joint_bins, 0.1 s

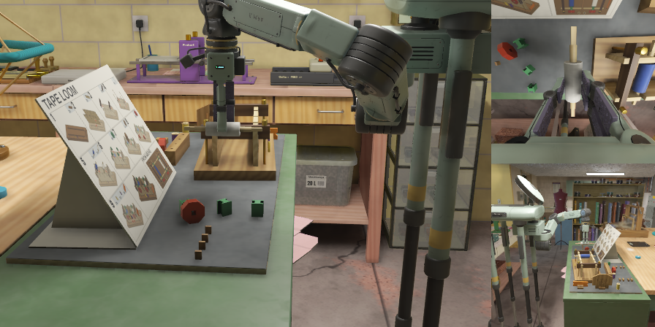R joints -85 112 63 118 56 100 -44, 566 108 1029, 1 -3 -100, 3 -100 3, 29. Torso joints 618. Base. Camera 400 1306 1306, 9 -95 -29, -100 -10 0

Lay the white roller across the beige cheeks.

137 133 126 128 123 126 116 42 128 128 128 128
